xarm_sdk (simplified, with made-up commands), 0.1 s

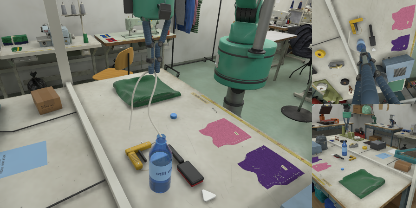R 349 910 380, 0 0 -100, -26 -97 0, 6. Camera 191 1449 595, 23 -83 -51, -96 -27 1
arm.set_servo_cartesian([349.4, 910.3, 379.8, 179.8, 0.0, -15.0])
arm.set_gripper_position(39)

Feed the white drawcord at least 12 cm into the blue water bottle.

arm.set_servo_cartesian([343.2, 912.3, 370.2, 179.9, 0.0, -15.1])
arm.set_gripper_position(0)
